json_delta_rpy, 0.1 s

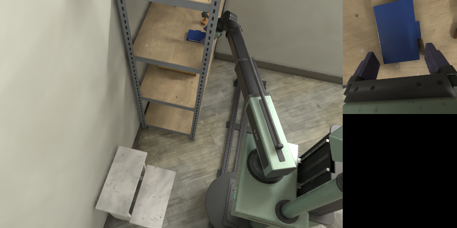R 444 -697 976, 59 0 -81, 0 -100 0, 94. Base. Camera 348 460 2129, 12 -47 -88, -97 -25 0

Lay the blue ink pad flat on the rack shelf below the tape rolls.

{"arm": {"position": {"x": -17.8, "y": -0.6, "z": 5.0}, "rotation": {"roll": 0.1, "pitch": -2.2, "yaw": 0.0}}}
